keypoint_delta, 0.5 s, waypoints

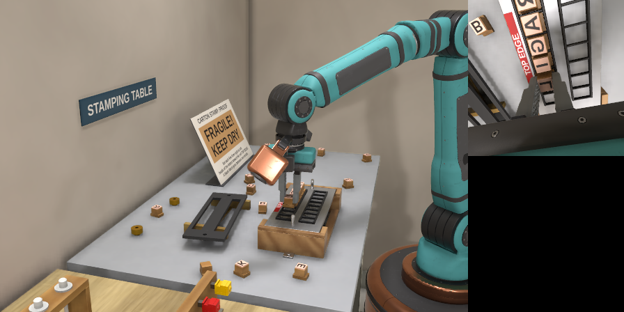R 127 438 1098, 0 100 0, 95 0 -32, 20. Camera 527, 0 29 96, 100 1 0

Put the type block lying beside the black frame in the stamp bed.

R500511499484500506516500495
